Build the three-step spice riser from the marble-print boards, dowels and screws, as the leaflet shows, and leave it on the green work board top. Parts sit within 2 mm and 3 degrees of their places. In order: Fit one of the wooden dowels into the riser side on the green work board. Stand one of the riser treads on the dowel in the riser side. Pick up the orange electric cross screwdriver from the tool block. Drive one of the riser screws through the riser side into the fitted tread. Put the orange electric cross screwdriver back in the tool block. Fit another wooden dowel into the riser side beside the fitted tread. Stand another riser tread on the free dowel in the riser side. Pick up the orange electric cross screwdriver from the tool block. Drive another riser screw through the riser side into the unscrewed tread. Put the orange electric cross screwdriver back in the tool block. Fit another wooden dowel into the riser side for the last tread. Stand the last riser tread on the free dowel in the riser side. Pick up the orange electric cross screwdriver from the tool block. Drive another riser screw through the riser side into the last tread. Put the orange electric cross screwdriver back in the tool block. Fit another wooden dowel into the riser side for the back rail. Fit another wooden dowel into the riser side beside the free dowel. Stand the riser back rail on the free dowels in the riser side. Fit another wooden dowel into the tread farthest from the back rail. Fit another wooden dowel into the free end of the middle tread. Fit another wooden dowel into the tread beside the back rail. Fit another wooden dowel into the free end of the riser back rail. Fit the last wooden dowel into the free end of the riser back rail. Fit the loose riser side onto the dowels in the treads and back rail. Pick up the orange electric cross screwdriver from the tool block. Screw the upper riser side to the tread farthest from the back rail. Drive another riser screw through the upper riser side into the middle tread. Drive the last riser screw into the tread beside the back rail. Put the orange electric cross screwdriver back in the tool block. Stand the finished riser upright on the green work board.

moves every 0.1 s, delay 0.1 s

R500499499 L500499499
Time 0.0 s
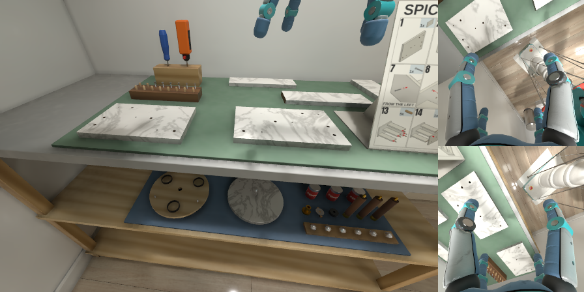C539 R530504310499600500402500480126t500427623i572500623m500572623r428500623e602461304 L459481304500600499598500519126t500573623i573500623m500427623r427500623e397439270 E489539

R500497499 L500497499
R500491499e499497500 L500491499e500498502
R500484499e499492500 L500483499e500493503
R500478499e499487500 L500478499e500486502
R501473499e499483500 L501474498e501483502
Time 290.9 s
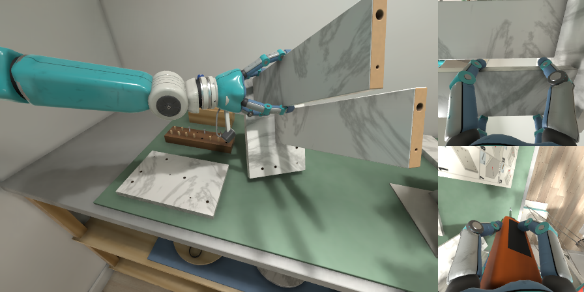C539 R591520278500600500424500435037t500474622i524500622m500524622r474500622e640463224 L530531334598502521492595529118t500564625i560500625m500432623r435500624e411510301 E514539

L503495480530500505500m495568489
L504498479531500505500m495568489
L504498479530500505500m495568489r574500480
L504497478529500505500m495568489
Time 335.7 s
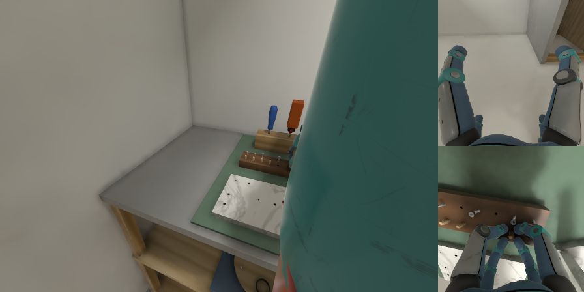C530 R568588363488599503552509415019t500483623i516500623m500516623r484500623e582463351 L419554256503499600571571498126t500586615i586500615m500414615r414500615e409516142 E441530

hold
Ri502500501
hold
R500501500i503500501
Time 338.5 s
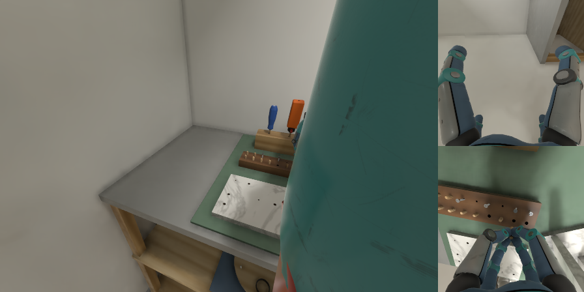C530 R568576363488599503552509415003t500492623i509500623m500509623r492500623e587453345 L419554256503499600571571498126t500586615i586500615m500414615r414500615e409516142 E441530

R490487502t500516490i479500486m500478485r522500485
R482478503t500518488i476500483m500475482r525500482
R476470504
R471463505i476500483m500475482
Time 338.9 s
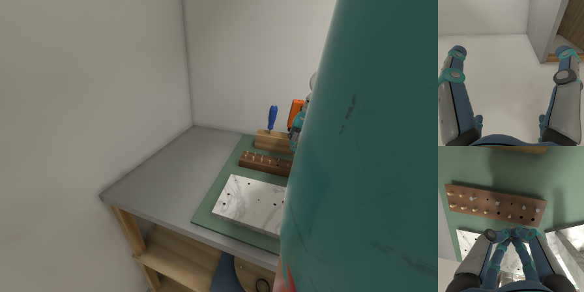C530 R562569364489599503552509415002t500493623i508500623m500509623r493500623e589450342 L419554256503499600571571498126t500586615i586500615m500414615r414500615e409516142 E441530

R468460505499500501500
R466458506
R464455506
R464455506
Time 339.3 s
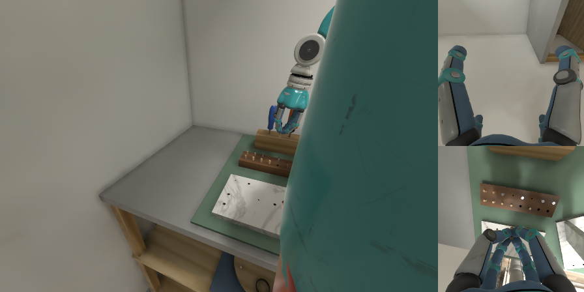C530 R548552367488599503552508415002t500493623i508500623m500509623r493500623e592444337 L419554256503499600571571498126t500586615i586500615m500414615r414500615e409516142 E441530

R464455506
R464456506
R466458506
R467459506
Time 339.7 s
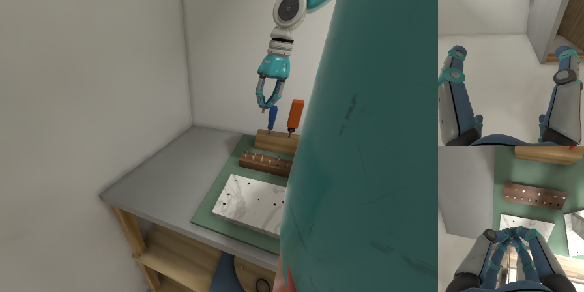C530 R533533370488599503552509415002t500493623i508500623m500509623r493500623e593442335 L419554256503499600571571498126t500586615i586500615m500414615r414500615e409516142 E441530

R468460506
R466458506
R465457506
R468460505499500500500
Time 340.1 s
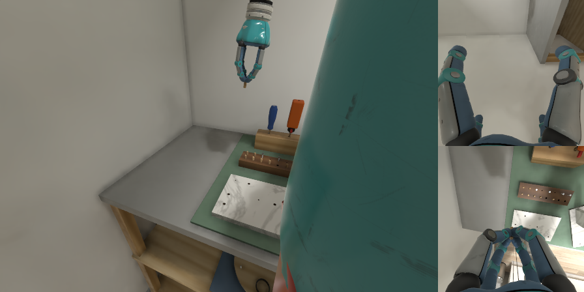C530 R518515373488599503552509415002t500493623i508500623m500509623r493500623e589444340 L419554256503499600571571498126t500586615i586500615m500414615r414500615e409516142 E441530

R472464505
R481475504
R488484502500500501500
R496492500
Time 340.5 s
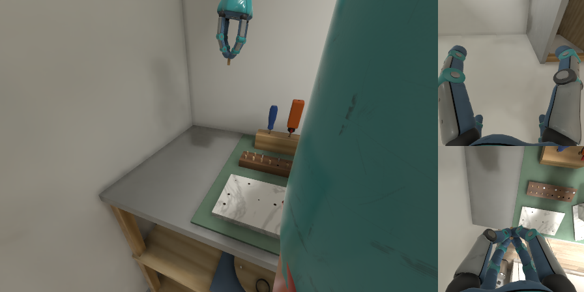C530 R507502375489599502552508415002t500493623i508500623m500509623r493500623e582447346 L419554256503499600571571498126t500586615i586500615m500414615r414500615e409516142 E441530

hold
R501499500
hold
hold
Rt500516489i476501483m500474481r524501482 B494500504
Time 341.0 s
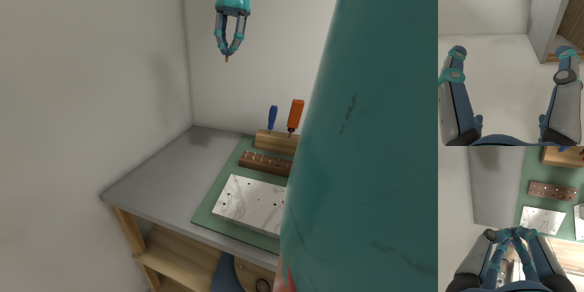C530 R507501375488599502552508415002t500493623i508500623m500509623r493500623e581447346 L419554256503499600571571498126t500586615i586500615m500414615r414500615e409516142 E441530

B483500511
B472500520
R505497496 B462499529
B452499536
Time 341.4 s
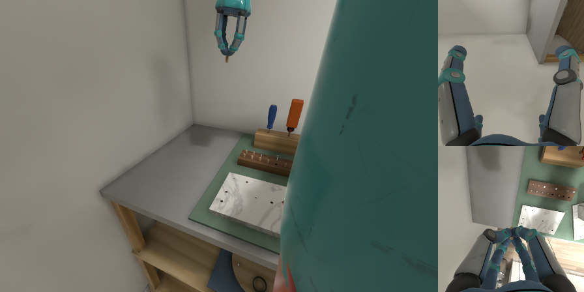C530 R507501375488599502552508415002t500493623i508500623m500508623r493500623e582447346 L419555256503500600571570498126t500586615i586500615m500414615r414500615e410516141 E441530

R500499499i476501483r524501483 B445500541
L500499499 B439500547
R502498499i476501483r524501483 B436500552
Ri476501483r524501483 B434500557
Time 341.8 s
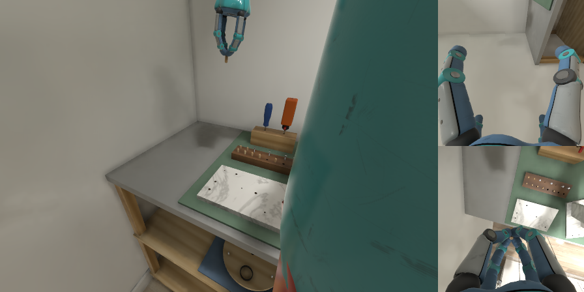C530 R506501375488599502552508415002t500493623i508500623m500508623r493500623e581447347 L419554256503499600571570498126t500586615i586500615m500414615r414500615e409516142 E441530

R501498499500499500500i476501483r524501483 B436501559
R499499501i476501483r524501483 B440500560
Ri476501483r524501483 B446500559
Ri476501483r524501483 B453500553
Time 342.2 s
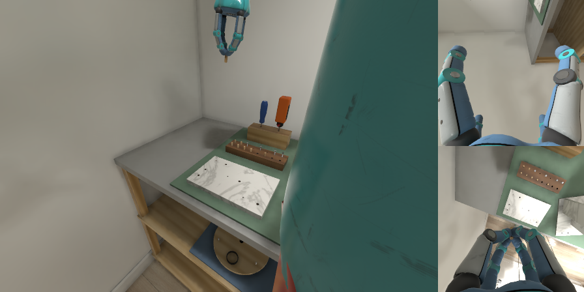C530 R506501375488599502552508415002t500493623i508500623m500508623r493500623e580447347 L419554256503499600571571498126t500586615i586500615m500414615r414500615e409516142 E441530

Ri476501483r524502483 B463500545
Ri476502483r524502483 B473501539
R498500501i476502483r524502483 B486501528
R499500501i476502483r524502483 B493500516
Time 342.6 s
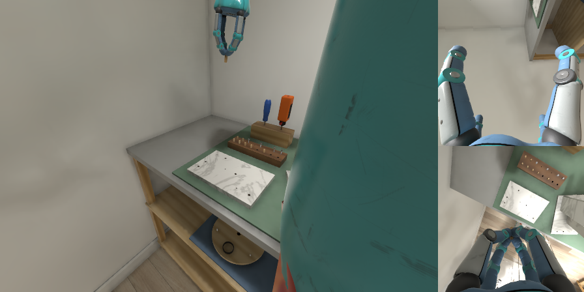C530 R506501375488599502553508415002t500493623i508500623m500508623r493500623e579448347 L419554256503499600571571498126t500586615i586500615m500414615r414500615e409516142 E441530

R500500502500501500500i476502483r524502483 L499500503 B489500499
Ri476502483r524502483 B479500484
Ri476502483r524502483 B468500474
R507496495i476502483r524502483 B459499467
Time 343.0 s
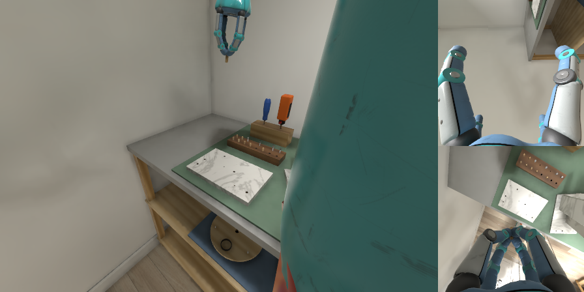C530 R507501375488599502552508415002t500493623i508500623m500508623r493500623e582447345 L420555256503500600571570498126t500586615i586500615m500414615r414500615e411516141 E441530

Ri476502483r524502483 B451499455
Ri476502483r524502483 L500499501 B444499444
R501499500i476502483r524502483 B439499436
R503498499i476502483r524502483 B435498430
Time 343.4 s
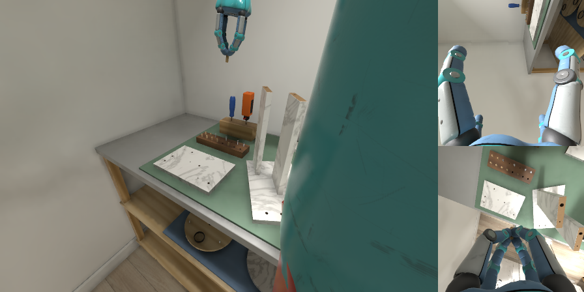C530 R507501375488599502552508415002t500493623i508500623m500508623r493500623e581447346 L419555256503500600571570498126t500586615i586500615m500414615r414500615e410516142 E441530

Ri476502483r524502483 L501498499 B433498425
Ri476502483r524502483 B436497421
Ri476502483r524502483 L499499502 B438499416
Ri476502483m501474480r524502483 B444499419
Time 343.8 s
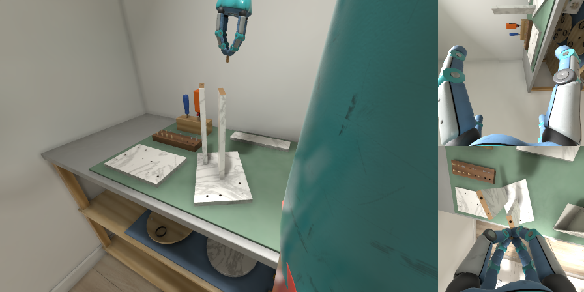C530 R507501375488599503552509415002t500493623i508500623m500508623r493500623e581447346 L419554256503499600571571498126t500586615i586500615m500414615r414500615e409516142 E441530

Ri476502483m501474480r524502483 B449499424
Ri476502483r524502483 B458498434
Ri476502483m501474481r524502483 B468497443
Ri476502483m501474481r524502483 L498500501 B479498455
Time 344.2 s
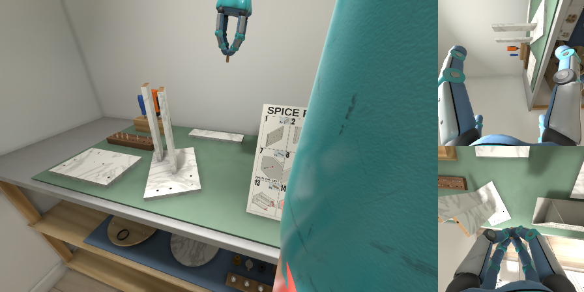C530 R507501375487599503552509415002t500493623i508500623m500508623r493500623e581447347 L419554256503499600571571499126t500586615i586500615m500414615r414500615e409516143 E441530

R496500501i476502483m501474481r524502483 B489498468
Ri476502483m501474481r524502483
Ri476502483m501474481r524502483 L498500500
R497499500i476502483m501474481r524502483
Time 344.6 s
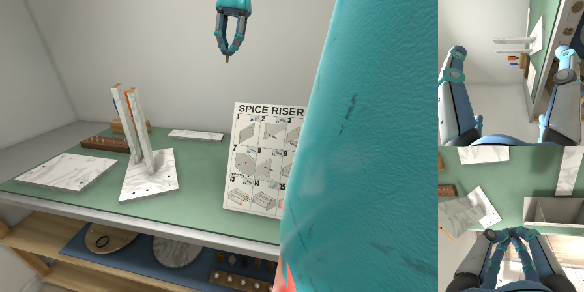C530 R507501375488599503552509415002t500493623i508500623m500508623r493500623e581447347 L419554256503499600571571498126t500586615i586500615m500414615r414500615e409516142 E441530

Ri476502483m501474481r524502483 L501498498
R503498498i476502483m501474481r524502483
Ri476502483m501474481r524502483
Ri476502483m501474481r524502483
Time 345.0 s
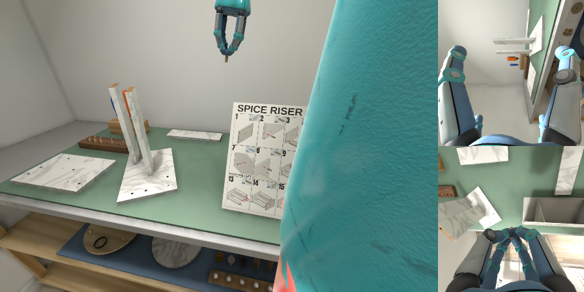C530 R506501375488599503552509415002t500493623i508500623m500508623r493500623e580447347 L419554256503499600571571498126t500586615i586500615m500414615r414500615e409516142 E441530

Ri476502483m501474481r524502483
Ri476502483m501474481r524502483
R501499499i476502483m501474481r524502483 B500500500
R497504499i476502483m501474481r524502483
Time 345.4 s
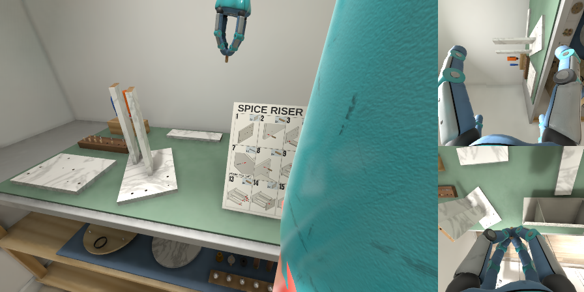C530 R507501375488599503552508415002t500493623i508500623m500508623r493500623e581447346 L419554256503499600571571498126t500586615i586500615m500414615r414500615e409516142 E441530

R493511497500501500500i476502483m501474481r524502483
R486523495500502500500i476502483m501474481r524503483
R478534493500503500500i476503483m501474481r524503483
R473542492500504500500i476503483m501474481r524503483
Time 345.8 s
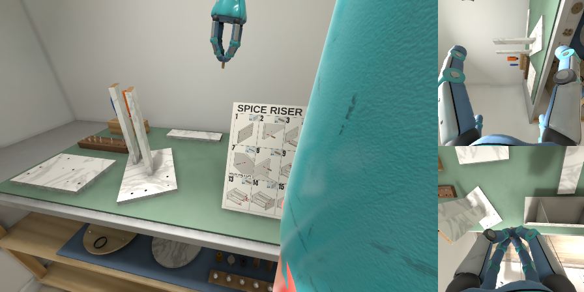C530 R503507374488599503551509414002t500493623i508500623m500508623r493500623e578449348 L419554256503499600571571498126t500586615i586500615m500414615r414500615e409516142 E441530

R471546491500504500500i476503483m501474481r524503483
R471547490500504500500i476503483m501474481r524503483
R470548490500504500500i476503483m501474481r524503483
R469549490501504500500i476503483m501474481r524503483
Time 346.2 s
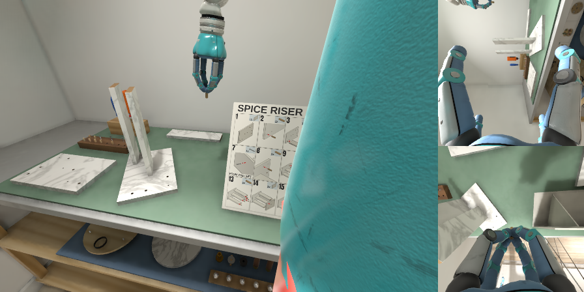C530 R491526370488599503546508411002t500493623i508500623m500508623r493500623e567458355 L419554256503499600571571498126t500586615i586500615m500414615r414500615e409516142 E441530

R469550489501505500500i476503483m501474481r524503483
R469550489500505500500i476503483m501474481r524503483e463531507
R470549490500504500500i476503483m501474481r524503483e462529504
R470547491500504501500i476503483m501474481r524503483e464532500 Le500501500
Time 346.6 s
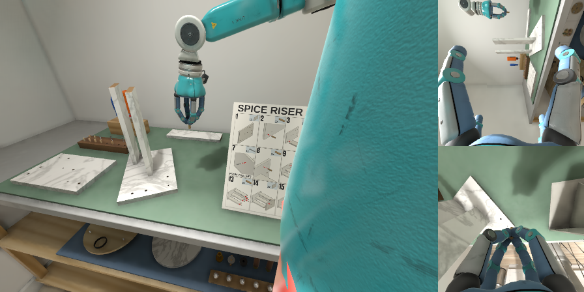C530 R477549366489599504539508408002t500493623i508500623m500508623r493500623e552471360 L419554256503499600571571498126t500586615i586500615m500414615r414500615e409516142 E441530

R471546490500504501500i476503483m501474481r524503483
R472545490501504500500i476503483m501474481r524503483
R475542491501504500500i476503483m501474481r524503483
R480531493i476503483m501474481r524503483
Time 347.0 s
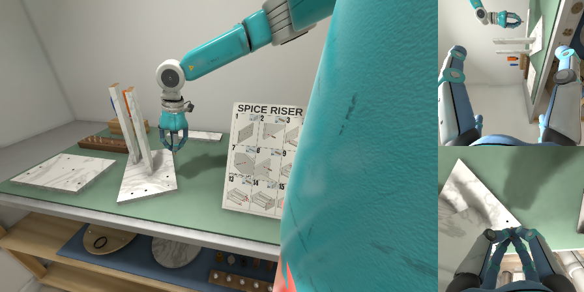C530 R464570362489599505534508406002t500493623i508500623m500508623r493500623e536486359 L419554256503499600571571498126t500586615i586500615m500414615r414500615e409516142 E441530

R488520495500502500500i476503483m501474481r524503483
R494509498i476503483m501474481r524503483
Ri476503483m501474481r524503483
Ri476503483m501474481r524503483
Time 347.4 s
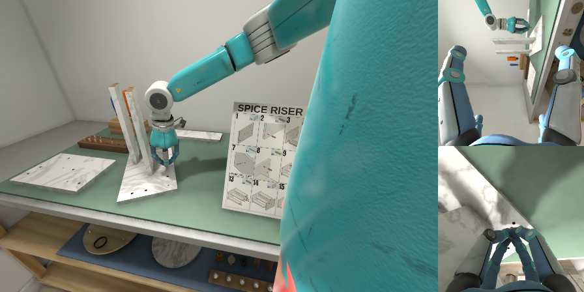C530 R457580360489599505531508405002t500493623i508500623m500508623r493500623e528493356 L419554256503499600571571498126t500586615i586500615m500414615r414500615e409516142 E441530

Ri476503483m501474481r524503483
Ri476503483m501474481r524503483
Ri476503483m501474481r524503483
Ri476503483m501474481r524503483
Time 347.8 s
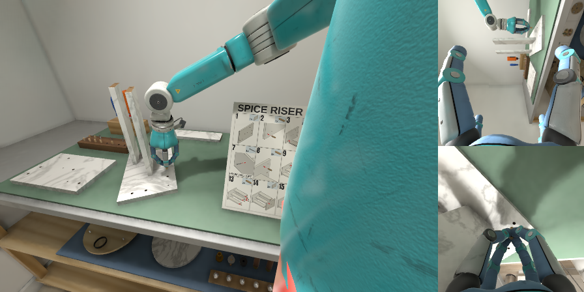C530 R457580360489599505531509405002t500493623i508500623m500508623r493500623e528493356 L419554256503499600571571498126t500586615i586500615m500414615r414500615e409516142 E441530

Ri476503483m501474481r524503483
Rt500517488i474503480m501472478r525503481
R501500499t500519487i473503478m501471476r527503479
R500503499500500499500i472503478m501471476r527503479
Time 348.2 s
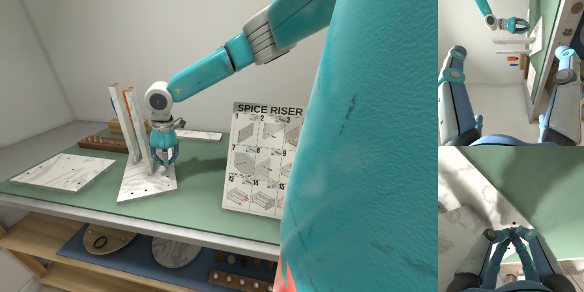C530 R457580360489599505531509405002t500493623i508500623m500508623r493500623e528493356 L419554256503499600571571498126t500586615i586500615m500414615r414500615e409516142 E441530

R500508498499500498500i473503479m501470476r527503479
R499512497498500497500i473503479m501471477r527503479
R499513497499500497500i473503479m501471477r527503479
R500512498499500498500i473503479m501471477r527503479
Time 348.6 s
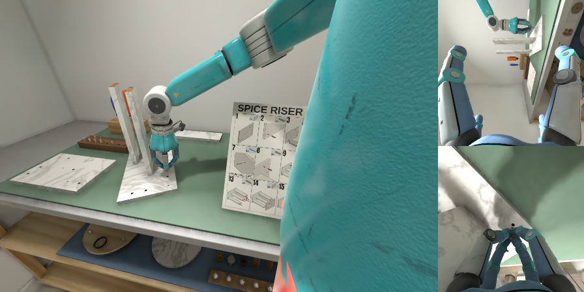C530 R457583359492600504531506405002t500493623i508500622m500508623r493500623e526496355 L419554256503499600571571498126t500586615i586500615m500414615r414500615e409516142 E441530

R501509498i473503479m501471476r527503479
R501507499i473503479m501471476r527503479
R500504500i473503479m501471477r527503479
R501503499i473503479m501471477r527503479
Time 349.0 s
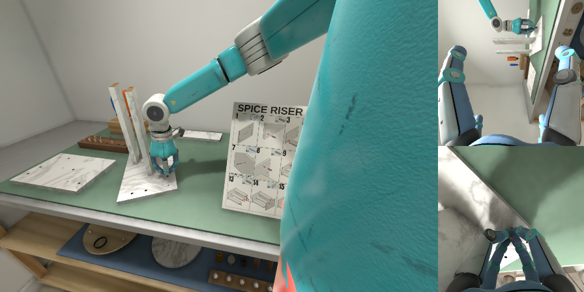C530 R457588358494600503531505405001t500493623i508500622m500508622r493500623e524499353 L419554256503499600571571498126t500586615i586500615m500414615r414500615e409516142 E441530

R501503499i473503479m501471477r527503479
Ri473503479m501471477r527503479
R501502499500499499500i473503479m501471477r527503479
Ri473503479m501471477r527503479
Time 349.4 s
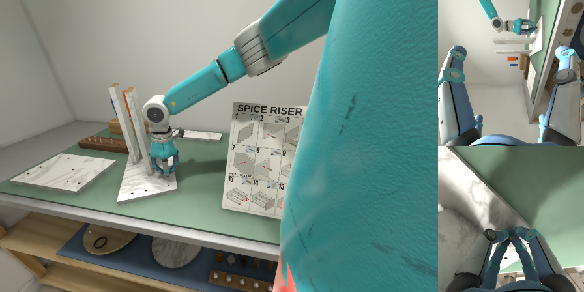C530 R457588359494600503531505405001t500493623i508500622m500508622r493500623e523499353 L419554256503499600571571498126t500586615i586500615m500414615r414500615e409516142 E441530

Ri473503479m501471477r527503479
Rt500521485i470503476m501468473r530503476
R501504499t500530472i460502456m501460453r540502456
R501506499t500534466i458501446m500457443r542501445
R501507499t500534466i458501445m500457443r542501445
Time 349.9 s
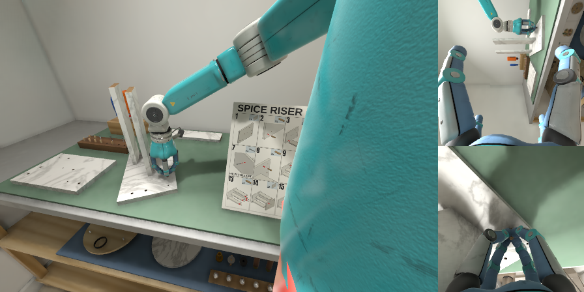C530 R457589359494600503532505405001t500494622i508500622m500508622r493500622e523499353 L419554256503499600571571498126t500586615i586500615m500414615r414500615e409516142 E441530

R502509499i458501444m500457442r541501445
R502510499i458501445m500457443r541501446
R502511499i458501445r541501446
Ri458501446r541501447
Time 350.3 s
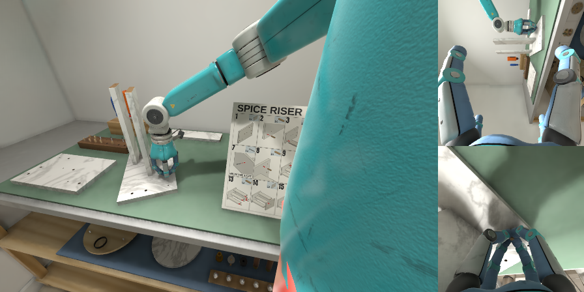C530 R456590359494600503532505405000t500495622i507500622m500508622r494500622e523500353 L419554256503499600571571498126t500586615i586500615m500414615r414500615e409516142 E441530

Rt500533466m500457445r541500445
R502509499
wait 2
R502505498
R502501498t500529472i460500455m500459455r539500455
R502500498t500514490i478500485m500478485r521500485
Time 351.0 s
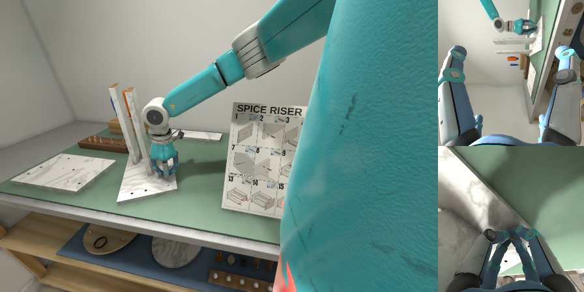C530 R456590359494600503532505405000t500495621i508500622m500508622r494500622e522500353 L419554256503499600571571498126t500586615i586500615m500414615r414500615e409516142 E441530

Rt500499500i500500501m500500501r501500500
Rt500498500i501500500m500501500r499500500
Rt500498499i502500499m500503499r498500499
Rt500498499i503500499m500503499r498500499
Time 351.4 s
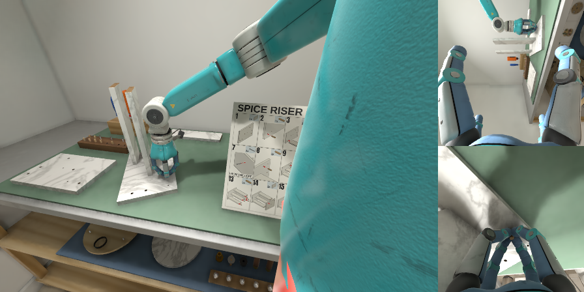C530 R457590359494600503532505405005t500492622i509500623m500510623r492500623e523500353 L419554256503499600571571498126t500586615i586500615m500414615r414500615e409516142 E441530

Rt500494500i507500500m500507500r493500500
Rt500492501i507500501m500506501r492500500
Ri505500501m500504501
Rt500497501r497500501
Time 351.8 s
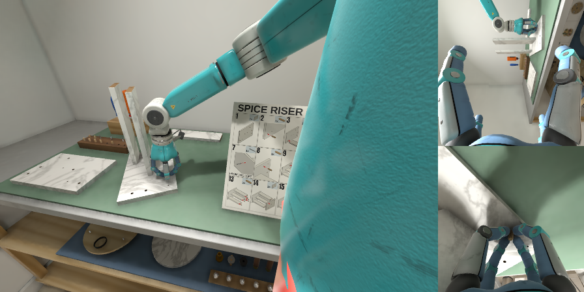C530 R457590358495600503532505405015t500486622i515500622m500515622r487500622e523500352 L419554256503499600571571498126t500586615i586500615m500414615r414500615e409516142 E441530

hold
hold
R501498500
R501495500
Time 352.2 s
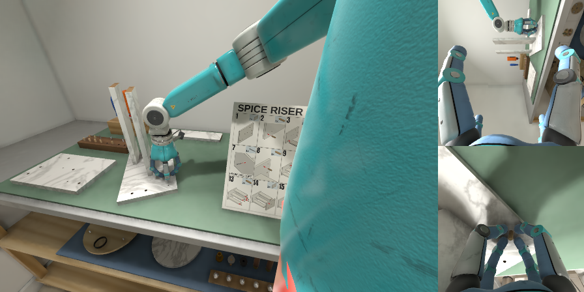C530 R457590358495600503532505405020t500483623i517500623m500516623r483500623e523500352 L419554256503499600571571498126t500586615i586500615m500414615r414500615e409516142 E441530

R501490501500501500500t500498500i503500500m500503500r497500500
R505485506500503500500t500489500i511500500m500511500r489500500
R512483512500505500500t500481500i519500500m500519500r481500500
R523486521499509500500t500475500i525500500m500525500r475500500
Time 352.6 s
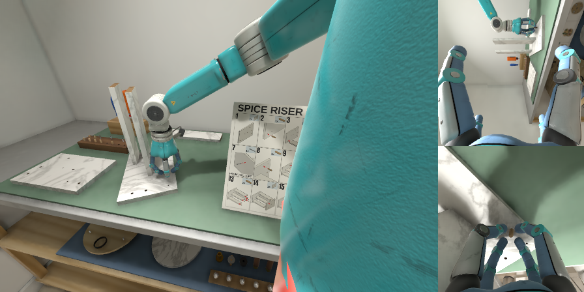C530 R458587359495600503530505405025t500480623i519500623m500519623r481500623e525498354 L419554256503499600571571498126t500586615i586500615m500414615r414500615e409516142 E441530

R533491530499513500500t500473500i528500500m500528500r472500500
R541495536499515500500t500473500i529500500m500529500r471500500
R546497538499516500500t500473500i529500500m500530500r470500500
R547498536499517500500t500473496i529500496m500529496r471500496
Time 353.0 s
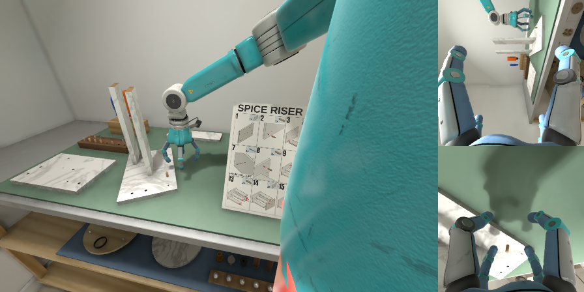C530 R471583371495600503513503401086t500449624i549500624m500549624r451500624e536494357 L419554256503499600571571498126t500586615i586500615m500414615r414500615e409516142 E441530

R548498533499517500500t500481495i523500494m500523494r478500494
R549497530499516500500t500486495i514500495
R551497528499516499500e527488501
R551498525499517500500e525488500
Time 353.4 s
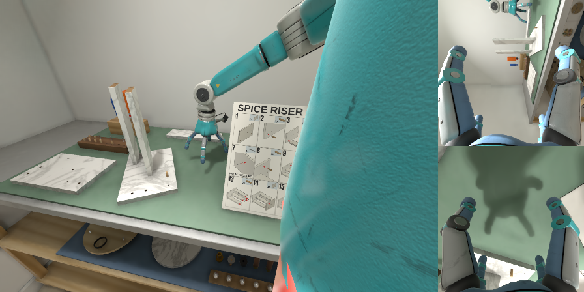C530 R492583386496600502488502401126t500422620i578500620m500578620r423500620e549490359 L419554256503499600571571498126t500586615i586500615m500414615r414500615e409516142 E441530

R553498522499517500500t500501500m500501500
R554498519499516499500t500501500
R555498517499516499500r499500500
R555498514499516500500
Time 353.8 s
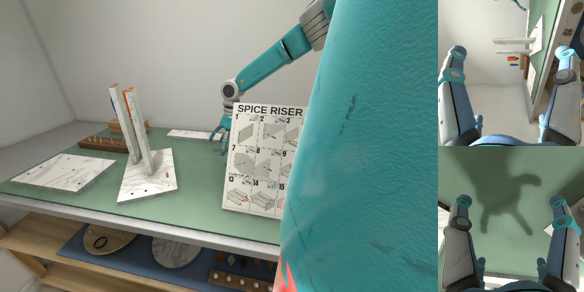C530 R514583396498600501463500407126t500419619i580500619m500581619r420500619e561485358 L419554256503499600571571498126t500586615i586500615m500414615r414500615e409516142 E441530

R555498511500516500500
R557497508500516499500
R557497505499516499500
R558498503499516499500
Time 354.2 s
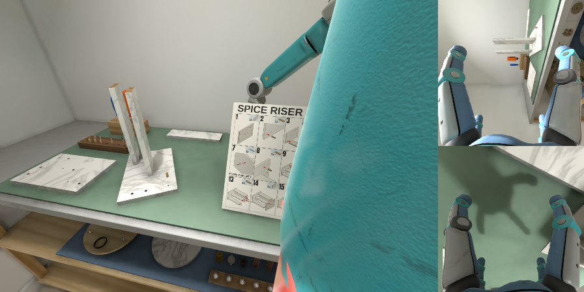C530 R538582401498600501442500419126t500419618i580500619m500581619r419500619e571481356 L419554256503499600571571498126t500586615i586500615m500414615r414500615e409516142 E441530

R557498501500516499500
R553498499500515499500
R548498497500513500500
R536498497500510500500
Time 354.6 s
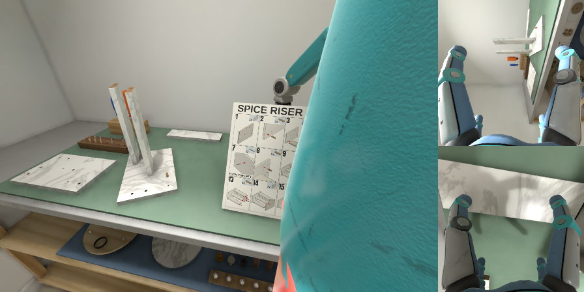C530 R563582401500600500424500435126t500419618i580500619m500581619r419500619e579477353 L419554256503499600571571498126t500586615i586500615m500414615r414500615e409516142 E441530

R524499498500507499500
R512499498
R504499499499501500500
hold
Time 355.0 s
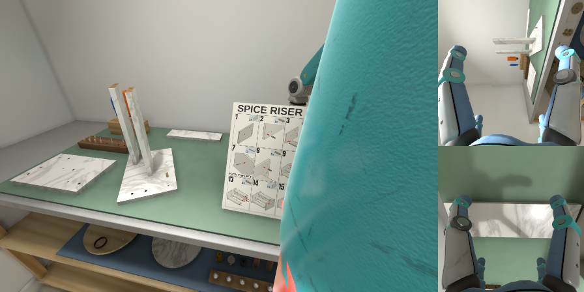C530 R574582400500600500417500444126t500419618i580500619m500581619r419500619e583475351 L419554256503499600571571498126t500586615i586500615m500414615r414500615e409516142 E441530

R500499499500500500500
hold
hold
hold
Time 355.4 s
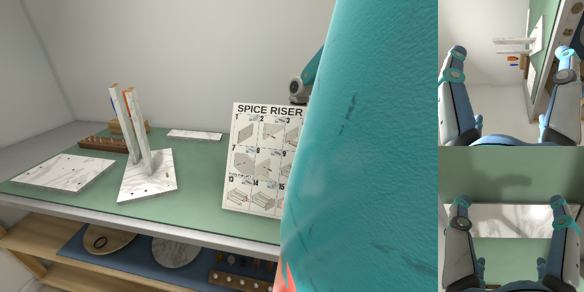C530 R574582400500600500417500444126t500419618i580500619m500581619r419500619e583475351 L419554256503499600571571498126t500586615i586500615m500414615r414500615e409516142 E441530

R500504501
R500510503
R501517505
R501520506
